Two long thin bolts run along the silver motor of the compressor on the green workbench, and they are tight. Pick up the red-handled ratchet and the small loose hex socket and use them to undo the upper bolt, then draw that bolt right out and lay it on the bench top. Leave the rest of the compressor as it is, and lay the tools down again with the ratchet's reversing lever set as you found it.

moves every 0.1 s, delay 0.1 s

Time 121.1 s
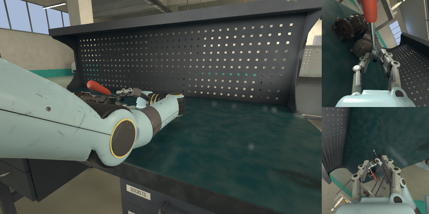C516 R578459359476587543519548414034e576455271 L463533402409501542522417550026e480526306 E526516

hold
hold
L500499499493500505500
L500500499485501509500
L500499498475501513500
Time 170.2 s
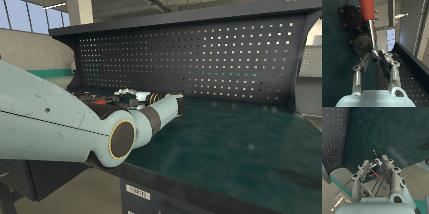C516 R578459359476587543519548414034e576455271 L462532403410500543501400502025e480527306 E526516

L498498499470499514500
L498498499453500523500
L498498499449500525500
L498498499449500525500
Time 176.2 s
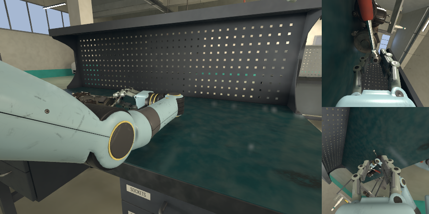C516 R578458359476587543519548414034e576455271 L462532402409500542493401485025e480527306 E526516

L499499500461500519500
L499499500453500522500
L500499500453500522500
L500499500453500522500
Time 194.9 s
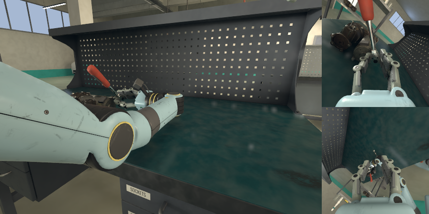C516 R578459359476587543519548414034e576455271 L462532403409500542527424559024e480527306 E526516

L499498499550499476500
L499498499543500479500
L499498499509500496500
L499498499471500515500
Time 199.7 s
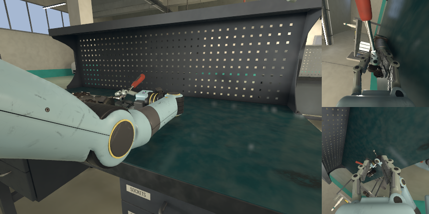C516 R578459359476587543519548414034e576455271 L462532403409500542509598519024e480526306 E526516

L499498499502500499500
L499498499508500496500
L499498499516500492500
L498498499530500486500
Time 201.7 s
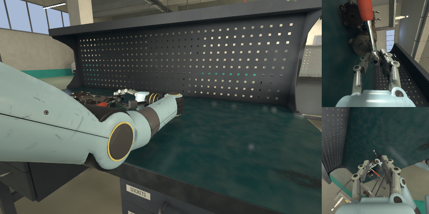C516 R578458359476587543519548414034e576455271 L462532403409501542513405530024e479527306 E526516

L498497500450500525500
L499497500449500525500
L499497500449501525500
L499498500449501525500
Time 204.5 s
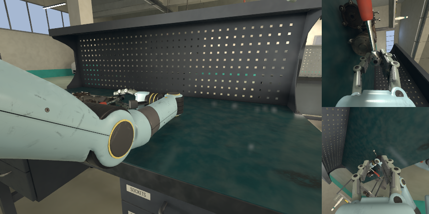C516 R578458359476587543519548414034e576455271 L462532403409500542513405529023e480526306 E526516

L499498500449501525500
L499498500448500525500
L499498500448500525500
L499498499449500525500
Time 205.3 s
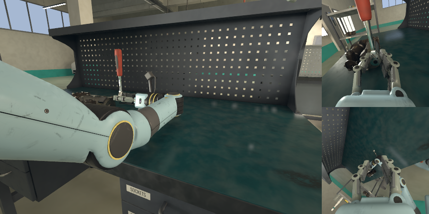C516 R578459359476587543519548414034e576455271 L462532403409500542539542582023e479527306 E526516

L499499499450500524500
L499499499450500524500
L499499499457500521500
L499499499492500504500
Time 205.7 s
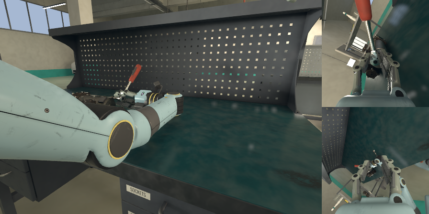C516 R578459359476587543519548414034e576455271 L462532403409500542515594531023e479527306 E526516

L499498499529500486500
L499498499548500477500
L499499499551499476500
L499499499551499475500
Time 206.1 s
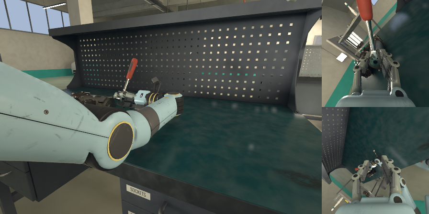C516 R578459359476587543519548414034e576455271 L462532403409500542535557574023e479527306 E526516

L499499499551500475500
L499499499551500476500
L499498500550499476500
L499498500550499476500
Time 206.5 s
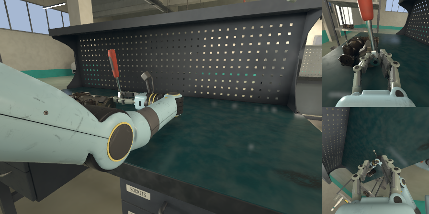C516 R578459359476587543519548414034e576455271 L462532403409500542541477588023e479527306 E526516

L499498500550500476500
L499498500550500476500
L499498500550500476500
L499498500550499476500
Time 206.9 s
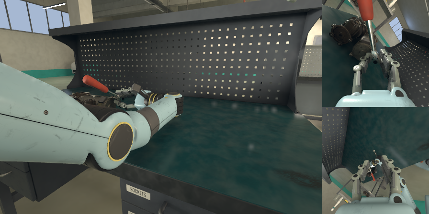C516 R578458359476587543519548414034e576455271 L462532403410500543520412544023e479527306 E526516

L499497500547499478500
L499497500529500486500
L499497500511500495500
hold
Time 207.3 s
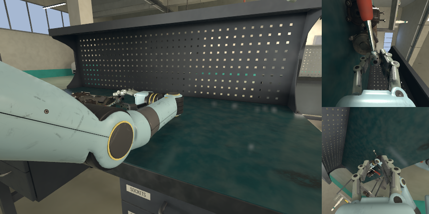C516 R578459359476587543519548414034e576455271 L462532403409501542499400500023e479527306 E526516

hold
L499498500492500504500
L499498500483500509500
L499498499470500515500
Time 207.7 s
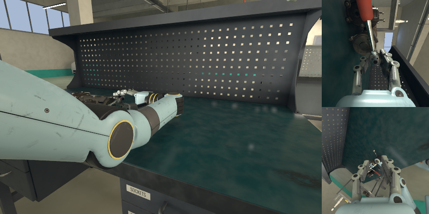C516 R578458359476587543519548414034e576455271 L462532403409500542505401511023e479526306 E526516

L499498499458500520500
L499498499452501523500
L499498499452501524500
L499498499452501524500
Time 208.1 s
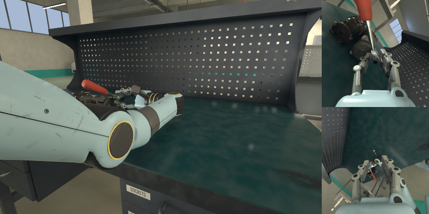C516 R578459359476587543519548414034e576455271 L462532403409501542531434568023e479527306 E526516

L499498499452500524500
L499498499452500524500
L499498499452501523500
L499498499452501523500
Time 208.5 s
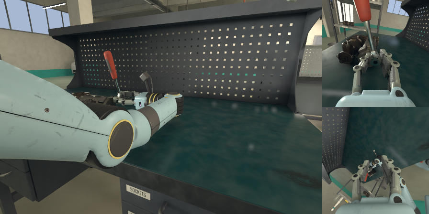C516 R578459359476587543519548414034e576455271 L461532403409501542542508590023e479527306 E526516

L499498499453501523500
L499498499453500523500
L499498499452500523500
L499498499452500524500
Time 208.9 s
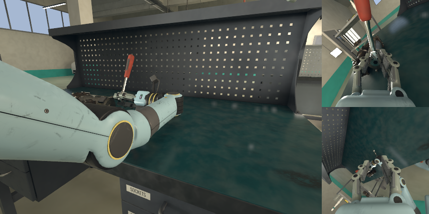C516 R578459359476587543519548414034e576455271 L461532403409501542528577558023e479526306 E526516

L499498499459501520500
L499498499493500503500
L499498498530500486500
L499498498548499478500
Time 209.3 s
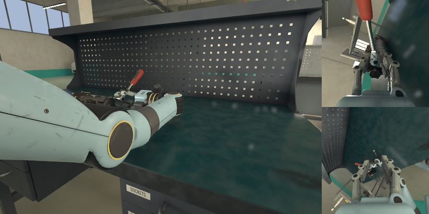C516 R578459359476587543519548414034e576455271 L461532403410501543523586547023e479527306 E526516

L499498498552499476500
L499498498552499475500
L499498498552499475500
L499498498551499476500
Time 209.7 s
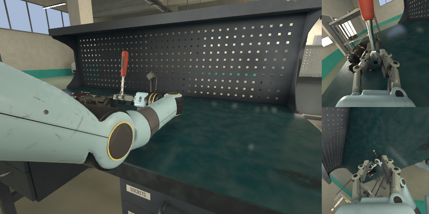C516 R578459359476587543519548414034e576455271 L461532403409501542542519589023e479527306 E526516

L499499498551499476500
L499499498551499476500
L499499499551499475500
L499499499551499475500
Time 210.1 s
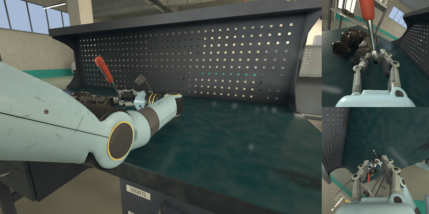C516 R578459359476587543519548414034e576455271 L461532403409500542534440572023e479527306 E526516

L499499499551500476500
L499499499550500476500
L499499499543500479500
L499499499509499496500
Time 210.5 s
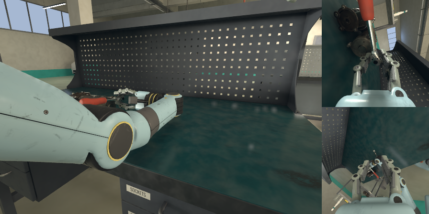C516 R578459359476587543519548414034e576455271 L461532403410500543506401512023e479527306 E526516

L499499499471500514500
L499499499453500522500
L499499499450500524500
L499499499449500525500
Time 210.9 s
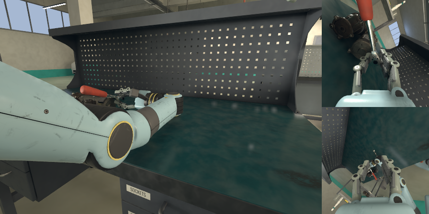C516 R578459359476587543519548414034e576455271 L461532403409500542528426561023e479527306 E526516

L499499499449500525500
L499499498449500525500
L499499498449500525500
L499499498449500525500
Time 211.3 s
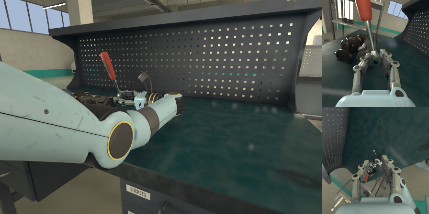C516 R578459359476587543519548414034e576455271 L461532403410500543543501590023e479527306 E526516

L499499498449500525500
L499499498449500525500
L499499498449500525500
L499498498450499525500
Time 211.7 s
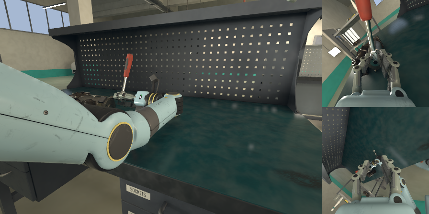C516 R578459359476587543519548414034e576455271 L461532403410500543529575560023e479527306 E526516

L499498498457499521500
L499498498491500504500
L499498498529500486500
L499499498547499478500
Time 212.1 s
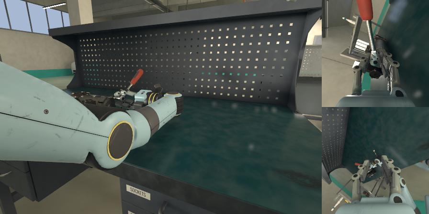C516 R578459359476587543519548414034e576455271 L461532403410501543523585547023e479527306 E526516

L499499498551499476500
L499499498551499476500
L499499498551499476500
L499499499551500476500
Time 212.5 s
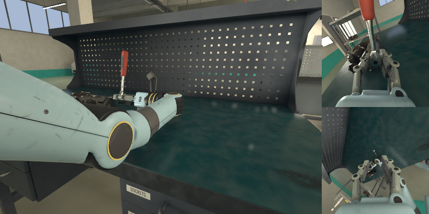C516 R578459359476587543519548414034e576455271 L461532403409500542542518589023e479527306 E526516

L499499499551500476500
L499499499550499476500
L499499499550499476500
L499499499550500476500
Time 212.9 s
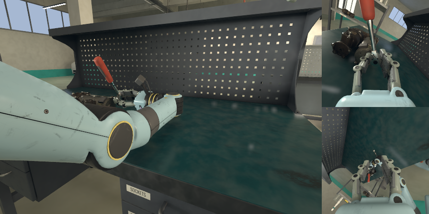C516 R578459359476587543519548414034e576455271 L461532403409500542533439572023e479527306 E526516

L500499500550500476500
L500499500550500476500
L500499500546500477500
L499499500529500486500
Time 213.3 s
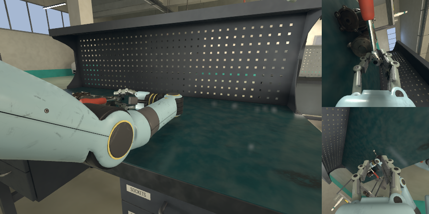C516 R578458359476587543519548414034e576455271 L461532403409500542504401510023e479527306 E526516

L499499500510500495500
hold
hold
L499499500504500498500
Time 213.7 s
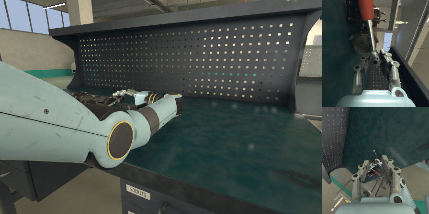C516 R578458359476587543519548414034e576455271 L461532403409500542500400500023e479527306 E526516

L499499500509500496500
L499499500511500495500
L499499500510500495512
L499499500506500497500
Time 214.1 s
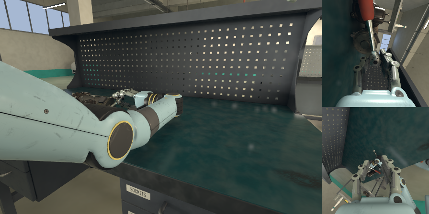C516 R578458359476587543519548414034e576455271 L461532403409500542493401485024e479527306 E526516

hold
hold
L501499499
L503499498
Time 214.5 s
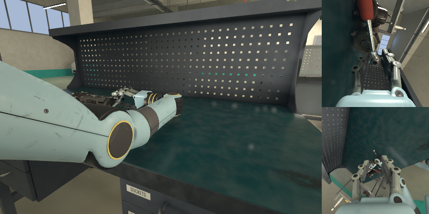C516 R578459359476587543519548414034e576455271 L461532403409500542492402484035e479527306 E526516

L506499497
L507499496
L507499496
hold
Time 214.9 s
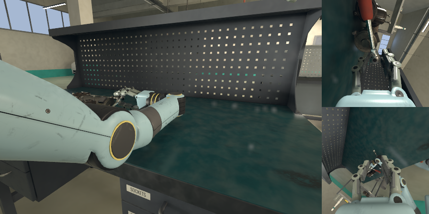C516 R578459359476587543519548414034e576455271 L464532402409500542492402484035e481527306 E526516

hold
L500499499
hold
L500499499500500500483
hold
L500500500
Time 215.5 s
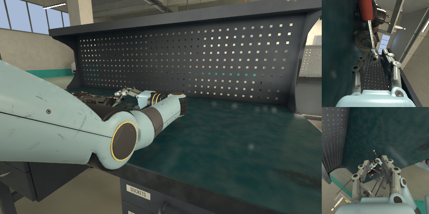C516 R578458359476587543519548414034e576455271 L464532401409500542492402484032e481527305 E526516

hold
hold
hold
L500499500499500500500
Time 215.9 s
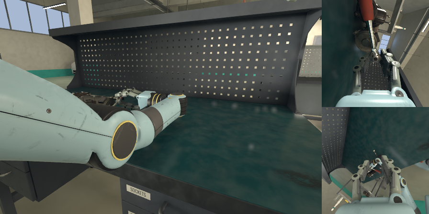C516 R578458359476587543519548414034e576455271 L464532401409500542492402484027e481527306 E526516

L499499500494500503500
L499499500485500508500
L498499500469500515500
L498499500456500521500
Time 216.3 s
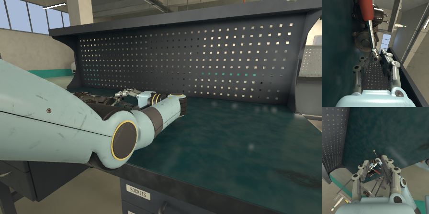C516 R578458359476587543519548414034e576455271 L464532401409500542500400500027e481527306 E526516

L498499500451500524500
L498499500450500524500
L499499500449500524500
L499499500449500524500
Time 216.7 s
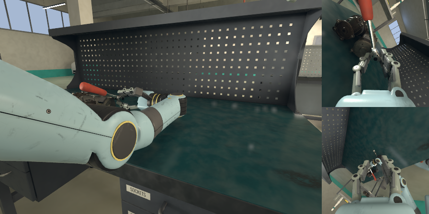C516 R578458359476587543519548414034e576455271 L464532401409500542530431565027e481527306 E526516

L499499500450500524500
L498499500450500524500
L498499500450500524500
L498499500450500524500
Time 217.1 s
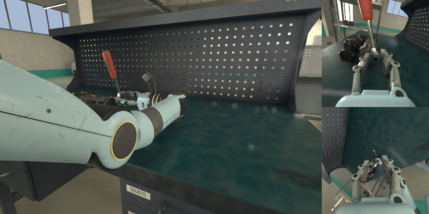C516 R578458359476587543519548414034e576455271 L464532401409500542542507590027e481527306 E526516

L499499500450500524500
L499499500450500524500
L499499500450500524500
L499499500457500521500
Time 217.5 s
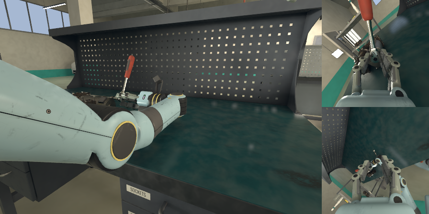C516 R578458359476587543519548414034e576455271 L464532402409500542526579556026e481527306 E526516

L498499500491500504500
L498499500528500486500
L499499500547500477500
L499499500551500476500
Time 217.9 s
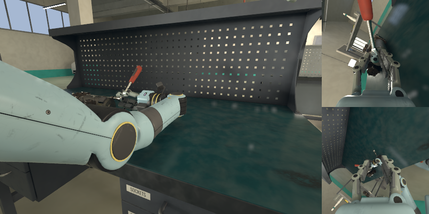C516 R578458359476587543519548414034e576455271 L464532401409500542527578557026e481527305 E526516

L499499500551499475500
L499499500551500475500
L499498500551500476500
L499498500550500476500
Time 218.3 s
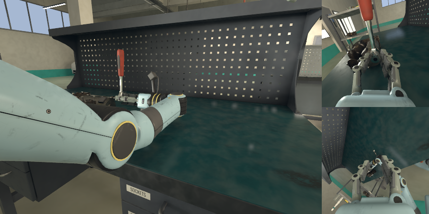C516 R578458359476587543519548414034e576455271 L464532401410500543542506590026e481527305 E526516

L499498500550500476500
L498498500551499476500
L498498500551499476500
L498498500550500476500
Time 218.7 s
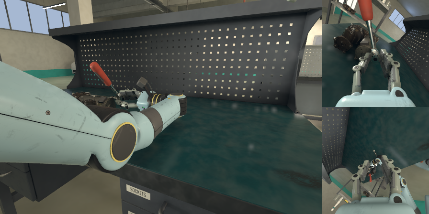C516 R578458359476587543519548414034e576455271 L464532401409500542530431566026e481527306 E526516

L498498500550500476500
L498498500543499479500
L498498500509499496500
L498498500472500514500
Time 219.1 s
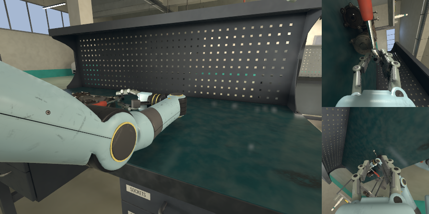C516 R578459359476587543519548414034e576455271 L464532402409500543504401510026e481527306 E526516

L498498500454500522500
L498498500451500524500
L498498500451500524500
L498497500451501524500
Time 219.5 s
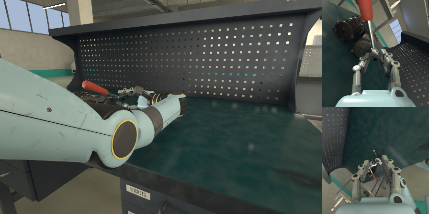C516 R578459359476587543519548414034e576455271 L464532402409501542531433568026e481526306 E526516

L498498500451501525500
L498498500451501525500
L498498500451501524500
L498498500450501524500
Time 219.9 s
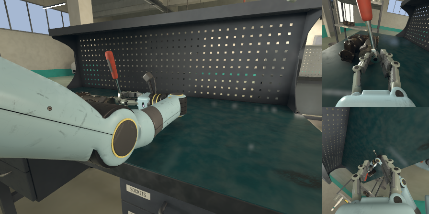C516 R578459359476587543519548414034e576455271 L464532402409500541541509591026e481526306 E526516

L498498500450501524500
L499498500451501524500
L499498500451501524500
L499498499458501520500
